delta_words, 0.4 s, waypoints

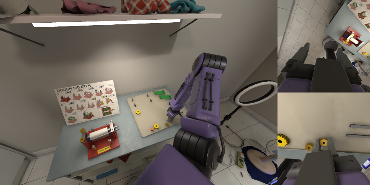R 269 695 431, 0 100 0, 80 0 61, 25. L -559 242 83, 0 100 0, 74 0 67, 94. Base. Head -42 42. Camera 717, 0 67 74, 100 0 0

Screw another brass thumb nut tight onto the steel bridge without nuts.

R up 13 close 10 L right 0 B500500500 E500500
